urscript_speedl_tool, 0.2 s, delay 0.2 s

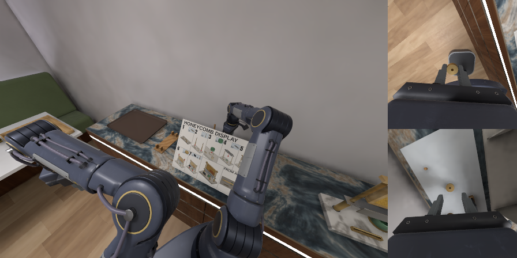R 228 597 612, 0 100 0, -69 0 -72, 46. L -367 435 217, -1 100 0, 91 1 42, 26. Base. Camera 687, 0 65 76, 100 0 0

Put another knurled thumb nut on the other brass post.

speedl(in_tool([0.001, -0.003, 0.039, 0.00, 0.00, 0.00]), a=5) # right
rq_move(149) # right
speedl(in_tool([0.000, 0.000, 0.000, 0.00, 0.00, 0.00]), a=5) # left
rq_move(221) # left
set_base([0.000, 0.000, 0.00])
